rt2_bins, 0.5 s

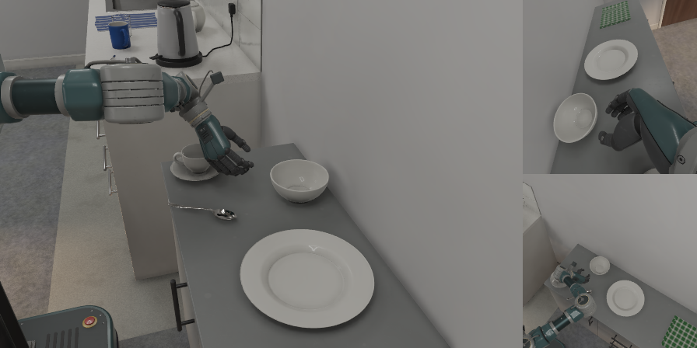R 625 -95 125, 76 8 -65, -19 -92 -34, 37, tips 15 20 124, 21 72 125, 4 73 126, -12 72 122, -27 74 109. Camera 378 -995 680, 25 80 -54, 95 -30 1

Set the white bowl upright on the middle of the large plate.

0 177 63 129 165 135 87 171 128 127 128 128 128 128 128 126 128 128 128 128 128 128 128
